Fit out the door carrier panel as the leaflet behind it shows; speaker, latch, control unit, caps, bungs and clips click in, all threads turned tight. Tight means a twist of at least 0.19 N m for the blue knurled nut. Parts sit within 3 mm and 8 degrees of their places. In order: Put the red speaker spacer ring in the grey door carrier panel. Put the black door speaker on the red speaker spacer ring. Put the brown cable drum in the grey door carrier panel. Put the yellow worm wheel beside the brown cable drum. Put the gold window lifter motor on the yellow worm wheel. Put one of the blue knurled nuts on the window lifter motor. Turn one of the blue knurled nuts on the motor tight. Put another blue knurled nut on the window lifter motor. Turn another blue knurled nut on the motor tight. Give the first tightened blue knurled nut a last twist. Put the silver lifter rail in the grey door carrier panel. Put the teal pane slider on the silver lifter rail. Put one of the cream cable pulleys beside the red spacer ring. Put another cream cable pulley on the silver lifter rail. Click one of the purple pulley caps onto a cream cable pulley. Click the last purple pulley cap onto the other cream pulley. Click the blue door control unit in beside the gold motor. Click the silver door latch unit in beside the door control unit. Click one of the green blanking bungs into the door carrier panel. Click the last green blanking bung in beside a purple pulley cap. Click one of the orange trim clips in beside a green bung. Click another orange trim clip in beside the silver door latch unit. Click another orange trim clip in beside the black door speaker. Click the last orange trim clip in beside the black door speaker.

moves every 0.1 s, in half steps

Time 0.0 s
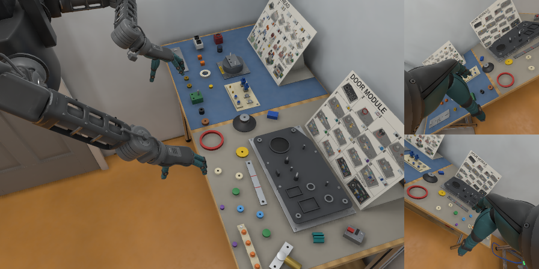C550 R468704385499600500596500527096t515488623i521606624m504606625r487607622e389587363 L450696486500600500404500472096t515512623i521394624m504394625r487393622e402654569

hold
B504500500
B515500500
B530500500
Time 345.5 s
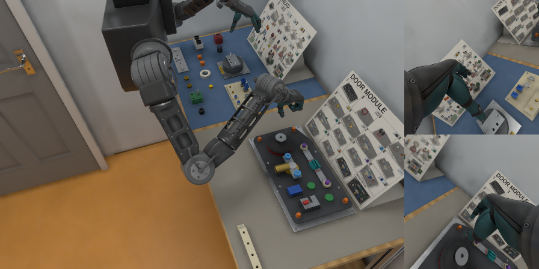C550 R562729466503600502590496544025t515519624i515574625m506544574r490540566e478716397 L530710575500600499400500509096t515512623i521394624m504394625r487393622e444713620

R461460488
R480480495
hold
R500500500
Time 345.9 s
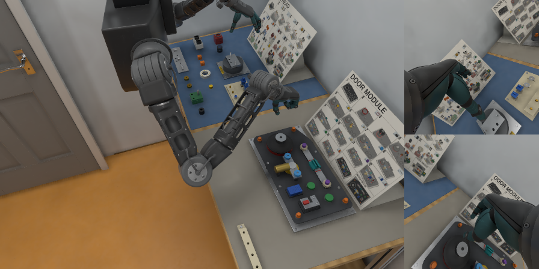C550 R558725465503600502590497544025t515519624i515575625m506544574r490540566e477715394 L530710575500600499400500509096t515512623i521394624m504394625r487393622e444713620

hold
hold
hold
hold
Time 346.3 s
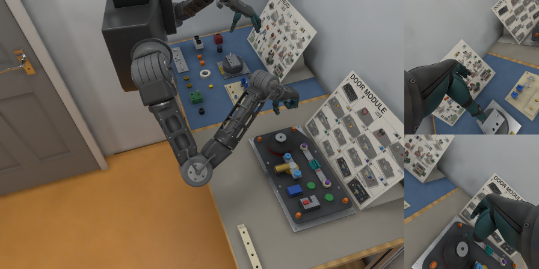C550 R558725465503600501590497544025t515519624i515575625m506544574r490540566e477715394 L530710575500600499400500509096t515512623i521394624m504394625r487393622e444713620

hold
hold
hold
hold
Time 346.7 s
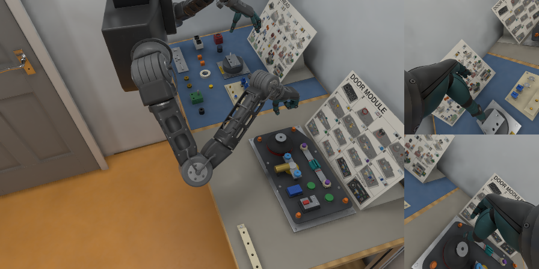C550 R558725465503600501590497544025t515519624i515575625m506544574r490540566e477715394 L530710575500600499400500509096t515512623i521394624m504394625r487393622e444713620

done
